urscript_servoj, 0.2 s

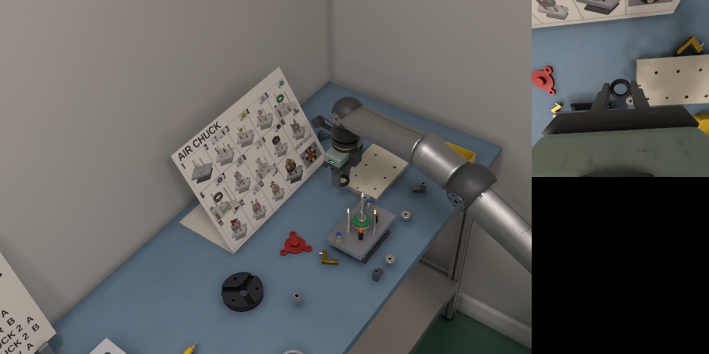R joints -10 65 -8 35 9 76 -16, 773 104 80, 8 4 -100, 36 -93 -1, 37. Torso joints 495. Base. Camera -197 790 1256, 64 -31 -70, -51 -85 -9
servoj([-0.1759, 1.1289, -0.1459, 0.6126, 0.1647, 1.3184, -0.2838])
rq_move(169)
set_torso([0.495])
set_base([0.000, 0.000, 0.0000])

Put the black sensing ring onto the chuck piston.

servoj([-0.1955, 1.0162, -0.1469, 0.7182, 0.1569, 1.3288, -0.2771])
rq_move(194)
set_base([0.000, 0.000, 0.0002])
